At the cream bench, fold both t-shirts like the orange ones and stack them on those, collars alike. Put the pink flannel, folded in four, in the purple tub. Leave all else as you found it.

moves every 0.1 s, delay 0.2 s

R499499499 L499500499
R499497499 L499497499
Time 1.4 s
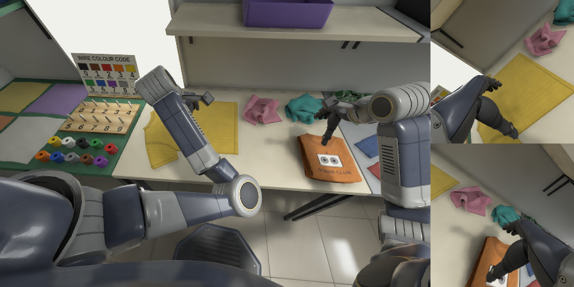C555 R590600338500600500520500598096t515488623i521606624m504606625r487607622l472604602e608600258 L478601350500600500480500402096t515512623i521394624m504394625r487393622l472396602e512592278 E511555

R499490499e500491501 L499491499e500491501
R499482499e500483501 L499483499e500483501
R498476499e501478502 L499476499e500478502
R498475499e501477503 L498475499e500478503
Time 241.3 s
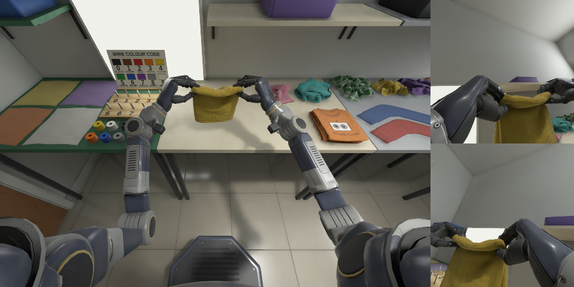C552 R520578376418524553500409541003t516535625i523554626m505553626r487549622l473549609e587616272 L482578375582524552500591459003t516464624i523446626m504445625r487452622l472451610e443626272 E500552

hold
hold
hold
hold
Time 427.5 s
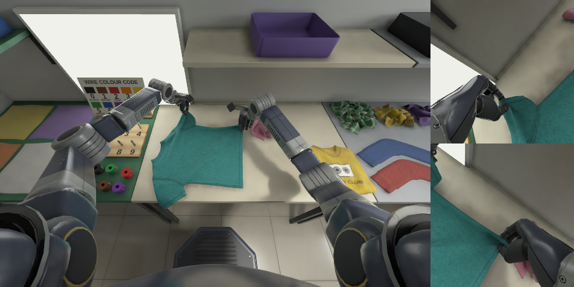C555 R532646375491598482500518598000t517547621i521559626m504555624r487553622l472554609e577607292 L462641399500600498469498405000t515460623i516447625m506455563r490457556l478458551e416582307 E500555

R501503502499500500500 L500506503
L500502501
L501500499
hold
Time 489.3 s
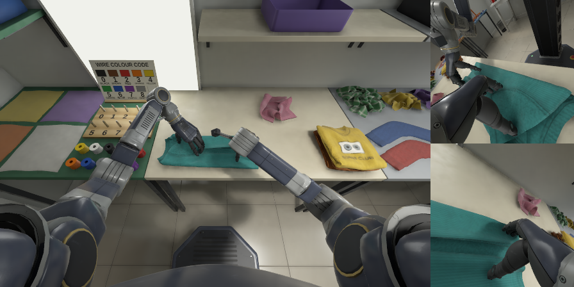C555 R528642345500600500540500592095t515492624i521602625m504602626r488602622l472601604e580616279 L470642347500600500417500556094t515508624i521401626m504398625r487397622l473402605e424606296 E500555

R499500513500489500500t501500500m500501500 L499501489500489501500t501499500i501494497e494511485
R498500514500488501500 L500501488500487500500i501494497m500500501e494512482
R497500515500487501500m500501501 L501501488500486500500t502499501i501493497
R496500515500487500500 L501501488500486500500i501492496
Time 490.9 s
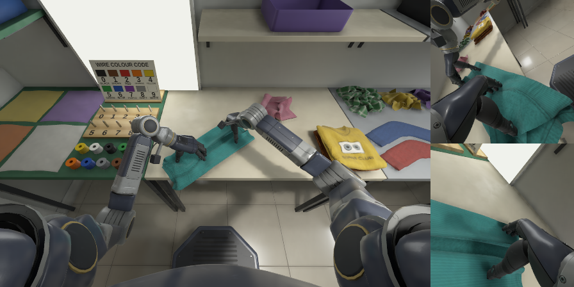C555 R519642369500600500468500595096t516491624i521602625m504602625r488602622l472601604e585603292 L474642331500600500401500486096t515508624i521397625m504399626r487397622l473401605e428625266 E500555

R489500510500489500500 L507501494499488500500m500498499
R490500508500490500500m499500499 L507501495499490500500
R493500506500492500500 L505501496500492500500
R495500504500495500500 L504501497500494500500
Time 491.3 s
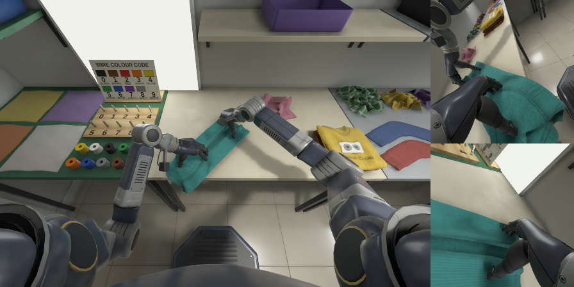C555 R514642375500600500451500587095t515491624i521602625m504602626r488602622l472601604e583598298 L477642329500600500406500467095t515508624i521399625m504399625r487397622l473401605e432628260 E500555

R497500502m500501500 Lt501498500
hold
L500501498500499500500i501500500
Rm501502501 Lt500499501m500499501
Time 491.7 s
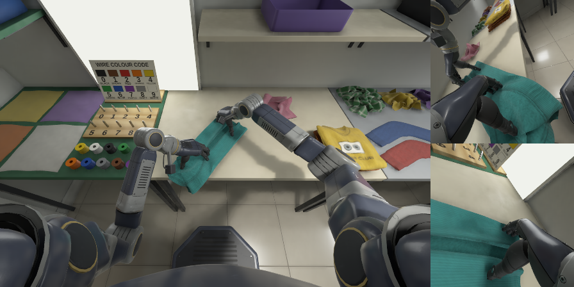C555 R512642377500600500444500583095t515491624i521602625m503601625r488602622l472601604e581597300 L479642328500600500409500460095t515508624i521399626m504398625r487397622l473401605e434628257 E500555

Ri500501500
hold
hold
hold
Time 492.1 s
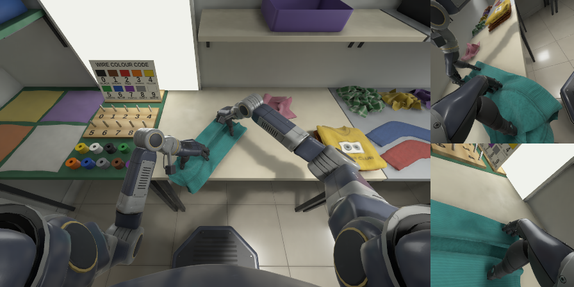C555 R512642377500600500444500583096t515491624i521602625m504602625r488602622l472601604e581597300 L479642328500600501409500459095t515508624i521398625m504398626r487397622l473401605e434629257 E500555

Ri500499500
hold
Lt501500500
Rm499500500 Li500501501
Lm500500499
R499500500500499500500 L501501499499499500500
R497500501500497500500 L502501498499497500500
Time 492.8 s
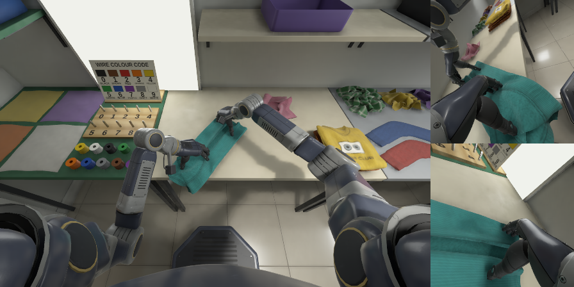C555 R512642377500600500444500583096t515491624i521602625m504602626r488602622l472601604e581597300 L479642328500600501409500459095t515508624i521398625m504398626r487397622l473401605e434629257 E500555

R495500503500495500500 L504501497500495500500i500499500
R494500505500494500500m500501499 L505501497500493500500
R492500506500492500500 L507501497500492500500
R490500507500491500500 L508501496500490500500i500499500
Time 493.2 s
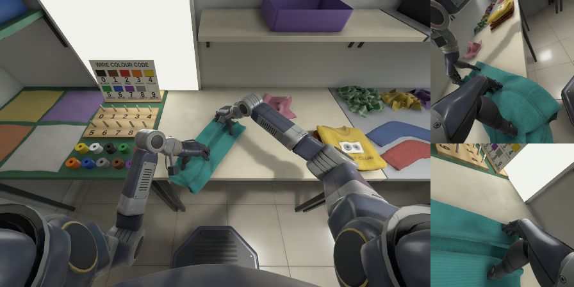C555 R510642378500600500440500580095t515491624i521602625m503602626r488602622l472601604e581596301 L480642327500600500411500455095t515508624i521399626m504398625r487397622l473401605e435629256 E500555

R488500507500490500500t500501500m501501500 L509501496500489500500
R488500506500490500500 L510501497500489500500t502498500m500499501
R488500505500490500500 L510501497500489500500
R488500505500490500500i500501500 L510501497500489499500
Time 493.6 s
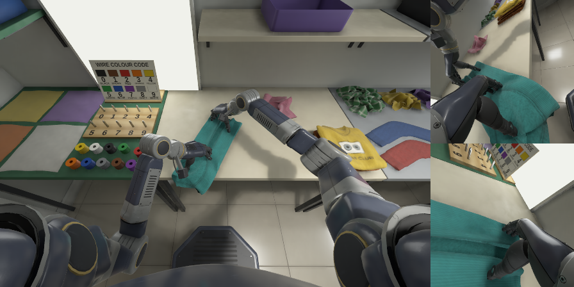C555 R506643381500600500429500570095t515492624i521602625m504602625r488602622l472601604e576594304 L483642327500600501418500442096t515509624i521398626m504398625r487397622l473401605e438630252 E500555

R488500505500490500500 L511501498499489499500t501498500m501500500
R488500505500490500500t501500500m500501501 L511501499499489500500
R488500504500490500500 L510501500500489500500t501496501
R487500504500490500500 L510501500500489500500
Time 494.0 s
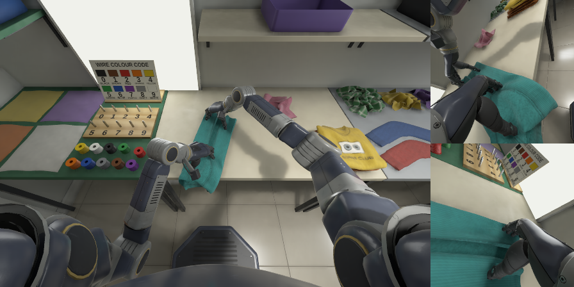C555 R500643384500600500419500559095t515492624i521602625m504602625r488602622l472601604e570591308 L488642326500600500428500430095t516508624i521398626m504398626r487397622l473401605e440630249 E500555

R487500503500490500500 L511501500500489500500i500499499
R488500503500490500500t500500501i500499500 L511501500500489500500
R489500503500490500500 L510501500500489500500l499498499
R490500501500492500500 L509501501500491500500m500500499
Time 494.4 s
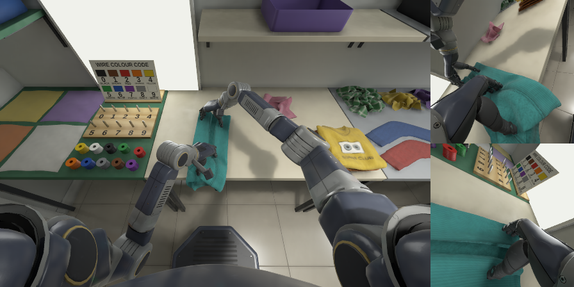C555 R495642386500600500411500545096t516492624i521602625m504602626r488602622l472601604e562588311 L492642326500600500440500420092t516506624i521400626m504398626r487397622l473401605e441630250 E500555

R492500500501494500500t499501500m500501500 L507501501500493499500i501496498m499500500
R495500500501495499500 L506501501499494499500i501496498
R496500499 L504502500499496500500i501495497
R499500499500499500500t499501500 Lt500498500i501494497
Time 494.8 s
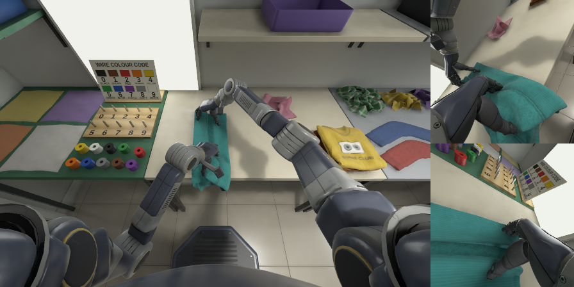C555 R491642387500600500406499535095t515491624i521601625m504602626r488602622l472601604e554585313 L495642327500600501450501413092t516506624i521401626m504398625r487397622l472400605e440630251 E500555

R500500499t500501500i500501500m499501499 Li501492496
Li501492496
Li501492496
Rt502499500m500501500 Li501492496
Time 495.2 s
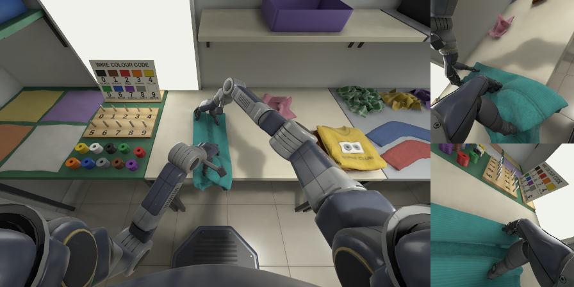C555 R490642387500600500406499533095t515492624i521602625m504602625r488602622l472601604e553585313 L496642327500600500452500412093t515506624i521397625m504398625r487397622l472400605e440630253 E500555

Rt500499500 Lt501498501i501493496m501500500
Li501493496
Li501494497
R502500499500501500500 L500501499i501495497
R503500499500502500500 L498501499500501499500i500498498
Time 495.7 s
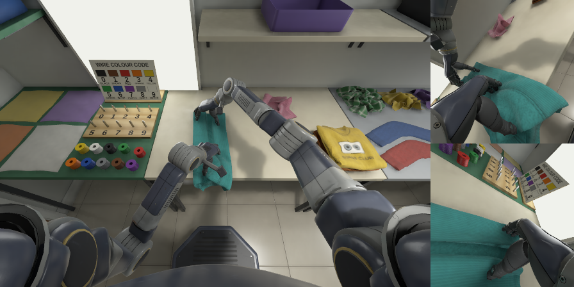C555 R490643387500600500406500533096t515491624i521602625m504602625r488602622l472601604e552585313 L496642327499600500452500412096t515506624i522393624m504398625r487397622l472400605e440630253 E500555

R504500499500502500500t500501500i500499500 L497501499500502499500i499504501
R505500499500502500500i500499500m500499500 L497501499500502500500i499506502m500501500
R505500499500502500500m500499501 L497501499500502500500
R505500499500503500500 L496501499500502500500i500502501
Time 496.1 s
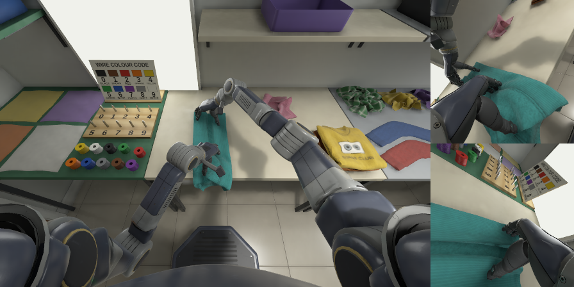C555 R491642387500600501406499535096t515492624i521602625m504603625r488602622l472601604e554585313 L495642327500600500451500413095t517505625i522394624m504397625r487397622l472400605e440630252 E500555

Li500501500
Rt500499500 Lt498499500
Rm500499500
hold
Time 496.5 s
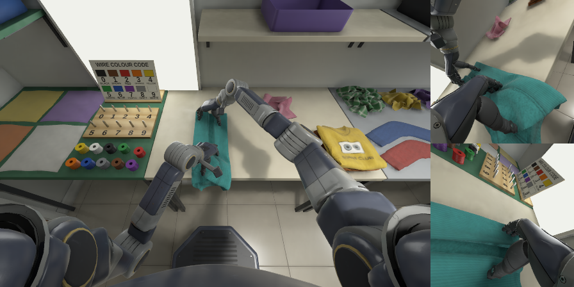C555 R493642387499600501407499538095t515492624i521602625m504603626r488602622l472601604e556586313 L494642327500600500448500414092t517504625i521397625m504398625r487397622l472400605e440630252 E500555

hold
Lt498499500i500503501
Rt500501500l500502499 Lm500501500r501502500l500499500
R501496499m500498499r500499500l501500500 L499497500i499504501r501501500
R501489499t500502500i500498500m500499499r500500499l500501499e504493503 L498491500t498498501i499504500m500502500r500500499l500501500
R501482499500501500500t500506501i500497501m500499500r500494500l501494503 L498484500t499499501i500504500m500502500r500502500
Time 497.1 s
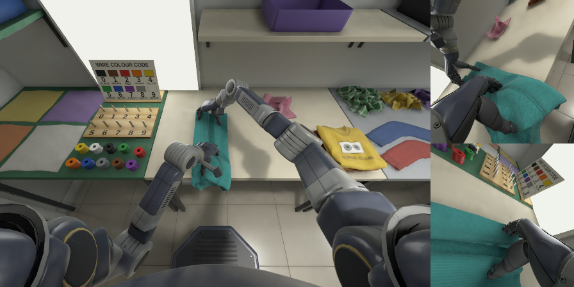C555 R493642387499600501407499538095t515492624i521602625m504602626r488602622l472602604e556586313 L494642327500600500448500414092t516504624i521397625m504398625r487398622l472400605e440630252 E500555

R501476497500503500500t500515502i500492501m500497501r500494500 L499477500i501500500r500501500l500498499e491496522
R503475495499504500500t500519502i500490502m500495501r500494500l500496502 L498477501500500499500t500498500i500501500m500501500r500507500l500501501e490495523
R506478494499506500500t499500500i500501500m500499500 L495482502500499499500t501488501i500506501m500503500l500505503
R511482490499509501500t500501500i500501500m500498500r499500500l499500500 L490486503500498498500t500500499i500504500m500504500r500503500l500501501
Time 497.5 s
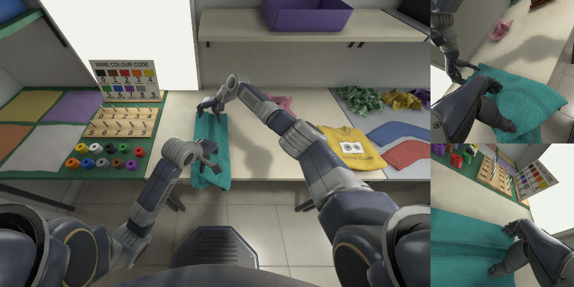C555 R493636386500600500408500540085t515499625i521598626m504600625r488597622l473597606e560584313 L494636327500600500448500414088t515504625i521402625m504400625r488399622l472400604e438629257 E500555

R517485485498511502500t500491498i500502498m500497499r499500500 L486488504499496496500t500505499i500499500m500501500r500502500l500504502
R522487481497512503500t500496499i500500499m500496500r500499500l500499500 L482490505499494495500t500499500i500502500m500502500r500501500l500502501
R526488479497514504500t500497499i500499499m500496500 L480491505499493494500t500499499i500502499m500504500r500502500l500503501
R529490476497516505500i500501500m500499500r501498500 L478493505498492493500r500502500
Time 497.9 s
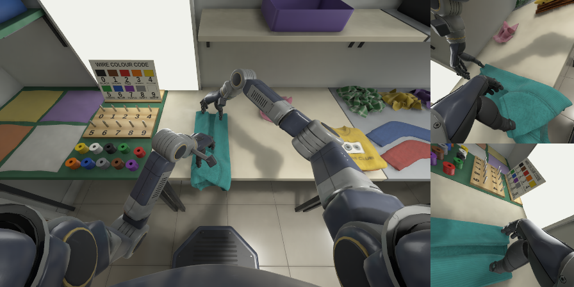C555 R498628382498600499414499551077t515504626i521595626m504596625r487595622l472595607e570584311 L490629329503600499451501413081t515501625i521405626m504403625r488405622l473403606e436628261 E500555

R530490474496516506500t500509500i500496500m500498500r500498500l499501500e536513475 L476494506498492492500t500500499i500502500m500504500r500502500l500502501
R530492474496516506500t500499500i500499500m500499500r500498500e533513473 L476495506499492492500t500497500i500503500r500502500
R529494475497516506500t500506500i500495500m500497500r500498500e528515470 L477496505500492492500t500490501i500507501m500504500r500502500
R527496475497515507500t500498500i500498500e523517469 L479497505500492492500t500497500i500501500m500501500
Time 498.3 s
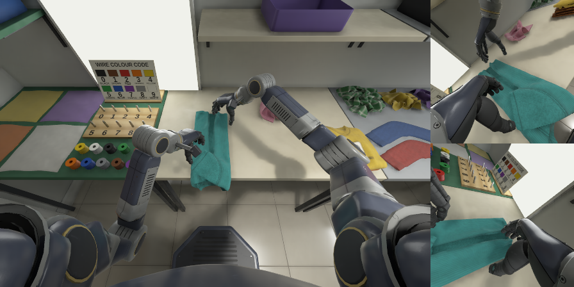C555 R510623372490599496428496570076t515503625i521594626m504593625r488593621l473591608e586590301 L480626332514599498462503408077t515499624i521408625m504407625r488407621l473406607e436628258 E500555

R524498477497514507500t500505500m500499500r500498500l500499500 L481498504500493492500t500501500m500501500
R521501478497513507500t500510500i500495500m500497500 L484500503500494492500r500501500l500501500
R520501479498512507500t500501500i500499500m500499500 L485501503500495492500t500501500i500500499m500501500
R519502480498512507500t500504500i500496500m500496500 L486501503500495492500t500497500i500502500r500501500l500501500
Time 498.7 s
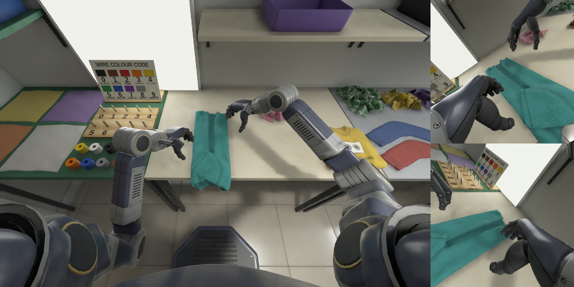C555 R521621362478598495447492585070t515505625i521591626m504591625r488591621l472592608e596598288 L472625334527596500473507404069t515494625i521411626m504410625r488409621l473407608e437629254 E500555

R518503480498512508500t500494499i500501500m500499500r500499500l500499501 L486500503501495492500t500492500i500504500m500502500r500501500
R518504479499511509500 L487501502501496492500t500500499i500501500m500501500r500501500
R517504479499511510500i500501500r500499500 L488502502501496492500r500501500l500501501
R516506480500510511500e489522456 L489503502502496491500t500504500
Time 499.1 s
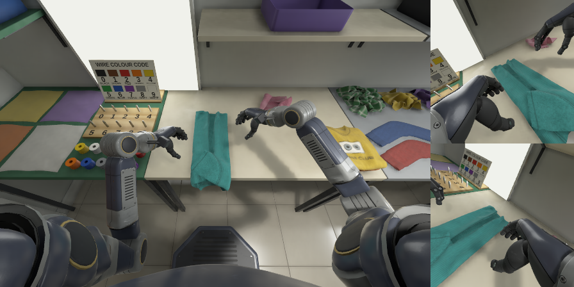C555 R530622353466594498465490593062t515510625i521587626m504588625r488590621l472592608e599607272 L466625336538592503482510402066t515493625i521412625m504411625r488410621l473408608e439630250 E500555

R516508480500510511500 L489503502502496491500
R514508481500509510500 L490503501502497492500
R512508483501508508500 L492504500502497493500
R509507487501506507500 L493504500502498494500
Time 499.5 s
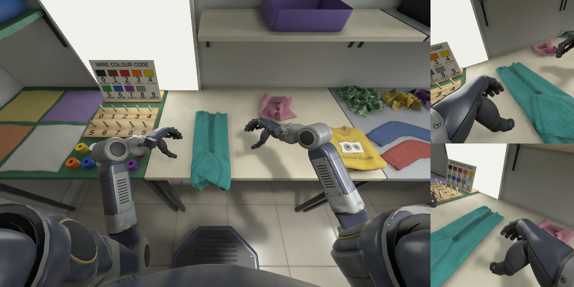C555 R536625345451587505483485597068t515505624i521588626m504588625r488589621l472591609e593618252 L461626338550586507490514402068t515495624i521412625m504412625r488411621l473409609e442631246 E500555

R506505491500504505500 L496503500501499495500
R503503494500502503500 L498501500
R502501497
hold
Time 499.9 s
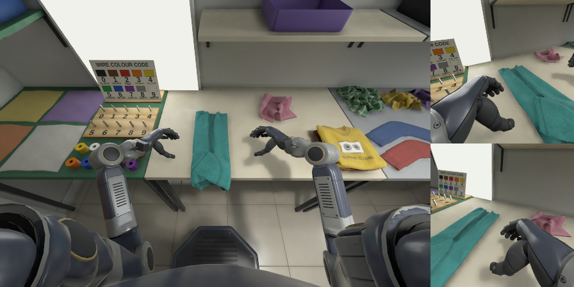C555 R540627340443581511495483598068t515505624i521588626m504588625r488589621l472591609e581625239 L459627338558581511494517402068t515495625i521412625m504412625r488411621l473409609e445631244 E500555

hold
hold
B495501500
B484502500
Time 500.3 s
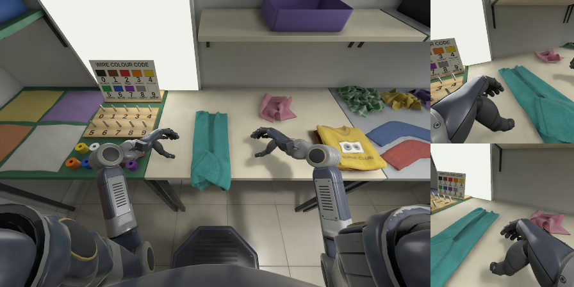C555 R541627339442581512495483598068t515505624i521588626m504588625r488589621l472591609e580625238 L459627338558581511494517402068t515495625i521412625m504412625r488411621l473409609e445631244 E500555

B469504500
B456506500
B447507499
B445508499
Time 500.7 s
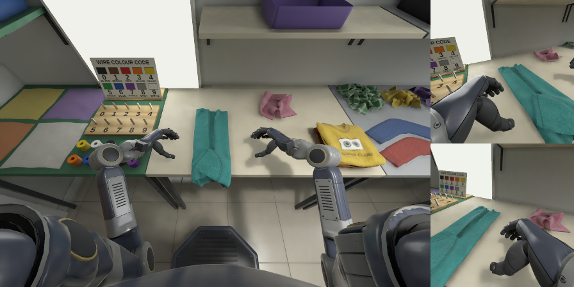C555 R541628338442581511495483598068t515505624i521588626m504588625r488589621l472591609e580625236 L459628337558581510494517402068t515495625i521412625m504412625r488411621l473409609e445630241 E500555

B448507500
B457506500
B469504500
B484502500
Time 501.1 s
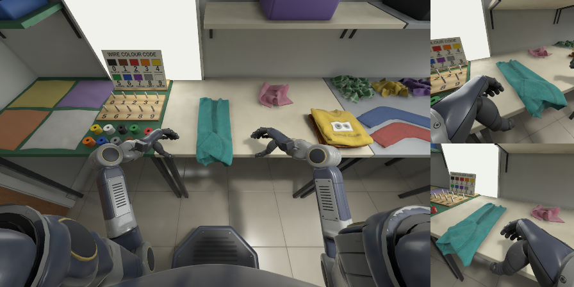C555 R541627340442581512495482598068t515505624i521588626m504588625r488589621l472591609e580625239 L459627339558581511494518402068t515495625i521412625m504412625r488411621l473410609e445631245 E500555

hold
hold
hold
hold
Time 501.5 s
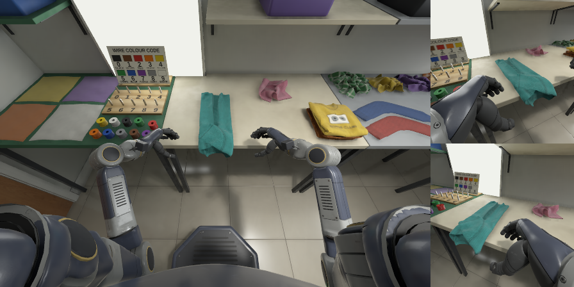C555 R541627340442581512495482598068t515505624i521588626m504588625r488589621l472591609e580625239 L459627339558581511494518402068t515495625i521412625m504412625r488411621l473410609e445631245 E500555

hold
hold
hold
hold
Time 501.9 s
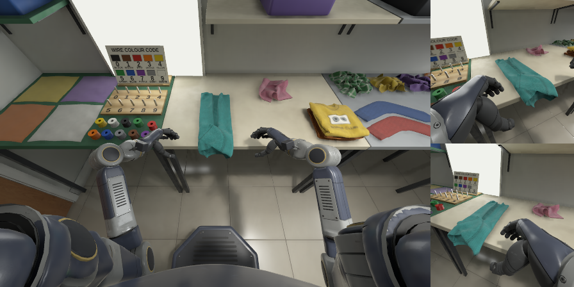C555 R541627339442581511495483598068t515505624i521588626m504588625r488589621l472591609e580625238 L459627338558581511494517402068t515495625i521412625m504412625r488411621l473410609e445631244 E500555

R500501499501500502500r500499500 L500501499502500498500i500501500r500501500
R499503498503500504500t500502500i500501500l500499500 L500503499503500496500
R498505498505500506500t500501500i500499500m500499500r500499500 L500505499505500494500t500496500i500503500m500501500
R498506500507499507500t500501500i500498500r500499500e494500486 L501506499507500492500t500498500i500501500m500502500r500502500l499501500
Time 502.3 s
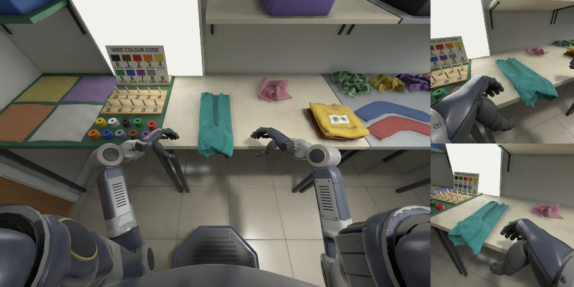C555 R541628339441580512495482598068t515505624i521588626m504588625r488589621l472591609e579625237 L459628338559580512494518402068t515495625i521412625m504412625r488411621l473410609e446631243 E500555

R497506501509499508500t500501500r500499500e536483482 L502508500507501491500t500496500i500503500
R498508499508499508500e551475483 L502508501508501492500t500501500i500499500
R500509498508499509500m500499500r500499500l500499500e534480488 L503508501509501492500t500500499i500499500l500501500
R498509500510499509500e518488493 L503509501510501492500t500501500
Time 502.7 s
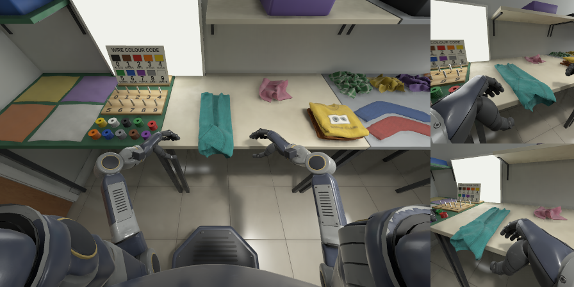C555 R539630340433572519497471596066t515506624i521587626m504587625r488588621l472590609e582624231 L460630339567572518496527404064t515492625i521414625m504413625r488413621l472411609e451630239 E500555

R497510501511499508500t500503500r500499500e510493497 L502510502511501492500t500499500i500501500m500501500r500501500
R496510502511498506500t500501500i500499500m500499500e503498500 L502510502512502493500i500501500
R496510502512498505500t500501500r500499500l500499500e497502502 L503510503512502495500
R495509502514499504500e493505503 L504510503513501497500
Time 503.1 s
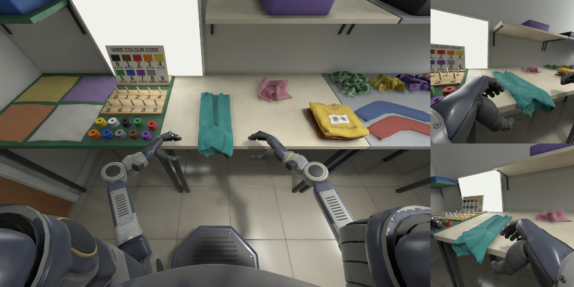C555 R538634340424560527499458591064t515507624i521587626m504586625r488587621l472588609e592617228 L461634340576560527499542409064t515493624i521414625m504414625r488413621l472412609e454630236 E500555

R496509503515499502500i500499500m500499500r500499500e488508504 L505510503515501497500m500501500l500501500
R496510504517499501500e480512507 L504511504517502498500
R496510504519499502500e472516509 L503511505518501499500i500501500r500501500
R496510505519499501500 L503511506518501499500
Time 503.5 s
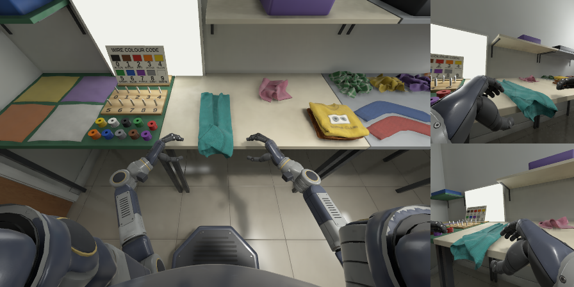C555 R536638342421549536500441581062t515508624i521586626m504586625r488586621l472587609e589619229 L463638342580549536500559420063t515492624i521415625m504414625r488414621l473412609e455630236 E500555

R495511506518498500500 L504511506518501499500
R494510507517498500500 L505510507517501499500
R494509507514499501500t500501500i500499500r500499500 L506508508514501499500t500499500
R493506507510500500500 L508505508511501500500
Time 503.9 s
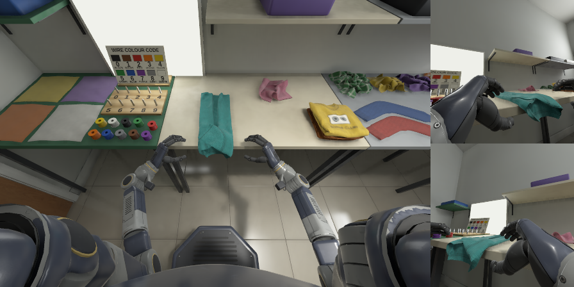C555 R535642345419536546500421562062t515508624i521585626m504585625r488586621l472587609e576626234 L465643345581536546500579438062t515492624i521415625m504415625r488415621l473413609e450630240 E500555

R490503508507500500500 L510503507507500500500
R487500508e497501512 L513501506503500500500
R486499507e492502508 L515499506
R486498505e492502505 L514498504
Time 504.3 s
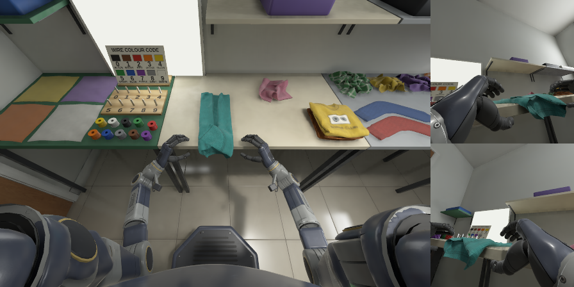C555 R531645349418527551500412548061t515509624i521584626m504585625r488585621l472587609e572628242 L468645349582527550500588452061t515491624i521415625m504415625r488415621l473413609e444631245 E500555

R488498503e495502503 L510498502
Re498501502 L506499501
hold
hold
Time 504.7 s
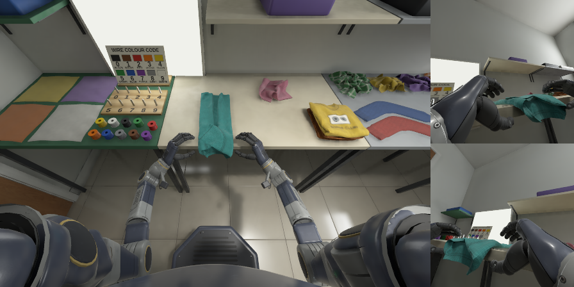C555 R526645352418527551500412547061t515509624i521584626m504585625r488585621l472587609e569629245 L474645351582527550500588453061t515491624i521415625m504415625r488415621l473413609e443631246 E500555

hold
hold
R498500501t500498500i500502500m500502500r500502500l500501500 L502499499
R496501503t500496500i500504500m500504500r500504500l501501501e500500505 L505500500
R495502504t500494500i500506500m500505500r500505500l501502500e499500507 L508500500
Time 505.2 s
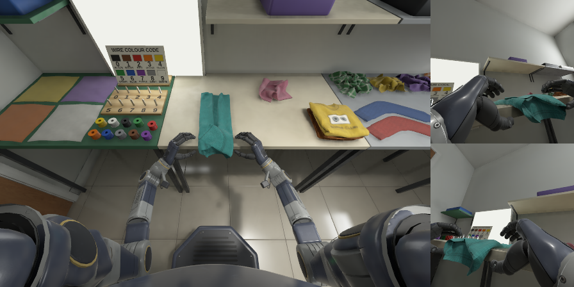C555 R525645352418527551500412547061t515509624i521584626m504585625r488585621l472587609e569629245 L475645352582527550500588453061t515491624i521415625m504415625r488415621l473413609e443631246 E500555

R492502504t500496500i500503500m500503500e498500507 L509500500
R489501503t500496500i500504500m500504500r500504500l499505498e495501505 L511499500
R485500502t500496500i500503500r500504500l499505498e492502503 L513499500t500501500i500499500r500499500l500499500
R483499501i500503500m500503500 L513498500
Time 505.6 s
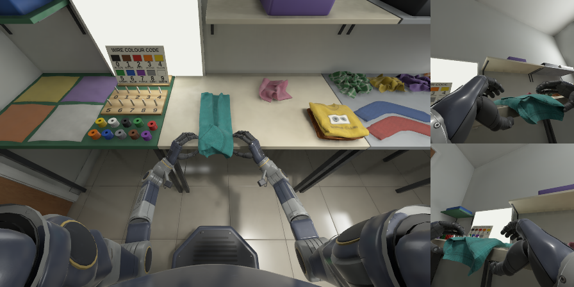C555 R522646354418527551500412547071t515504624i521590626m504590625r488590622l473590609e568629247 L478645352582527550500588453061t515491624i521415625m504415625r488415621l473413609e443631246 E500555

R484498500t500499500i500500499m499500500r499500500l500501500 L511498500
R489496499t500501500m500499500r500499500 L508496500
R494493497t500506500i500497500m500496500r500496500l500494502 L504492499t500499500i500502500r500501500l500501500
R497489494t500506500i500495500m500495500r500495500l500496501 L501488499i500501500
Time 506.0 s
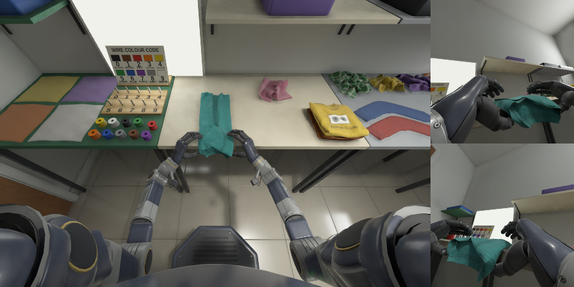C555 R516645355419527551500412547076t515501624i521592625m504593625r487593622l472595607e565629248 L483644352582527550500588453062t515492624i521415625m504415625r488414621l473412609e443631245 E500555

R499485492t500501500i500493500m500492500r500491500l500493501 L500485498t500496500i500505500m500504500r500504500l500505500
R501485493m500495500r500495500l500494500 L500487497i500502500m500501500r500506500l500506500
R501489495i500494500m500495500r500495500l500493500 L500491497t500490499i500505500m500503499r500506500l500506500
R500492497i500494500m500495500r500495500l500495500 L500495498t500496500i500504500m500505500
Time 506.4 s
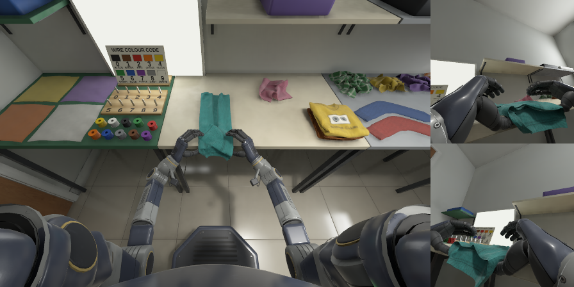C555 R515640352418527551500412547066t515505624i521586625m504586625r487585622l472587609e561630244 L484639352582527550500588453058t515490624i521418625m504417625r488416621l473416609e445631243 E500555

R500494498i500494500m500495500r500495500l500497500 L500497499t500497500
R501496498t500503500i500499500m500499500r500494500l500497500 Lt500498500m500500501r500504500l500503500
Rt500510500i500498500m500499499r500495500l500497500 L500498499t501489499i500506500m500501500r500505500l500504500
Rt500505500m500498500r500499500l500500501 Lt500501500i500501500r499500500l500499500
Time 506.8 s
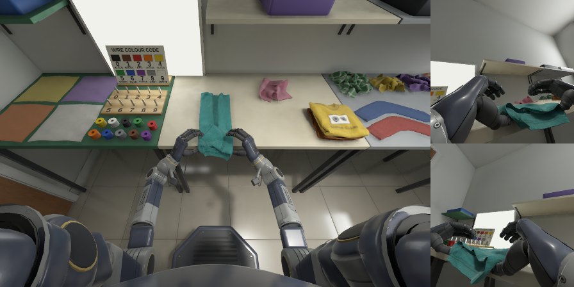C555 R515637352418527551500412547061t515503624i521579625m504580625r487580622l472581609e558630242 L484637352582527550500588453048t515484624i521422625m504421625r488421621l473420609e446631242 E500555

Rt500506500l500501500 Lt500503500i500499500
Rt500506500 L500500499r500497500
hold
Rt500509500i500495500m500497500r500494500l500494500
